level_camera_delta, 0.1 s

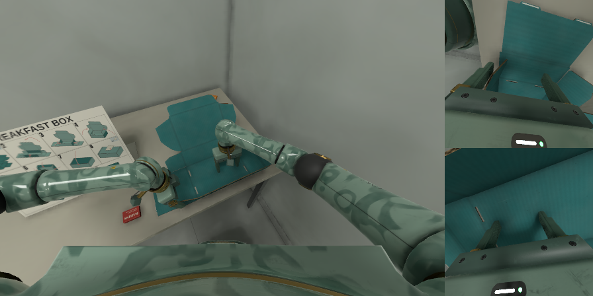R 25 595 323, 5 99 -15, -94 0 -35, 80. L -173 568 195, 19 98 9, -43 0 90, 101. Base. Head 0 54. Camera 611, 0 81 58, 100 0 0

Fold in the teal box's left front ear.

R502511498498500502501 L504503544500500501499 B500500500
